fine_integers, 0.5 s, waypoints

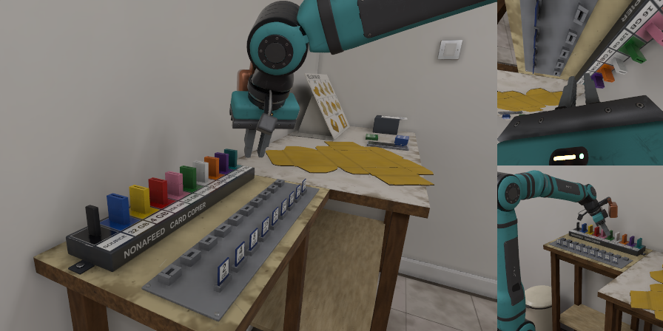R 656 -56 114, 32 -39 -86, 78 62 1, 15. Camera 415 482 258, 41 -87 -29, -90 -44 4
65557,-5554,11355,11522,23806,-3042,1547

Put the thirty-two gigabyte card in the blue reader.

58790,1207,8077,16838,21082,-4537,1547
